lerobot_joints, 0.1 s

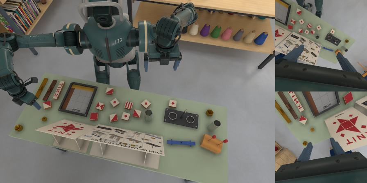R joints 139 66 -126 98 -74 95 -127, 439 -394 1060, 7 -3 -100, 45 89 1, 60. L joints -24 147 57 72 137 -115 33, 402 254 1294, 0 0 -100, 0 100 0, 110. Torso joints 348. Base. Camera 824 145 1890, -47 1 -88, 4 100 -1
{"right_j1.pos": 139.0, "right_j2.pos": 66.0, "right_j3.pos": -126.0, "right_j4.pos": 97.6, "right_j5.pos": -73.8, "right_j6.pos": 94.6, "right_j7.pos": -126.5, "right_grip.pos": 55, "left_j1.pos": -24.4, "left_j2.pos": 146.6, "left_j3.pos": 56.7, "left_j4.pos": 71.6, "left_j5.pos": 136.8, "left_j6.pos": -114.9, "left_j7.pos": 32.7, "left_grip.pos": 100, "t1.pos": 347.6, "forward.pos": 0.0, "left.pos": 0.0, "turn_left.pos": 0.0}

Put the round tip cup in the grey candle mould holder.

{"right_j1.pos": 133.4, "right_j2.pos": 70.3, "right_j3.pos": -124.4, "right_j4.pos": 95.3, "right_j5.pos": -80.0, "right_j6.pos": 92.3, "right_j7.pos": -127.9, "right_grip.pos": 55, "left_j1.pos": -24.4, "left_j2.pos": 146.6, "left_j3.pos": 56.7, "left_j4.pos": 71.6, "left_j5.pos": 136.8, "left_j6.pos": -115.0, "left_j7.pos": 32.6, "left_grip.pos": 100, "t1.pos": 347.2, "forward.pos": -0.1, "left.pos": -0.1, "turn_left.pos": 0.0}
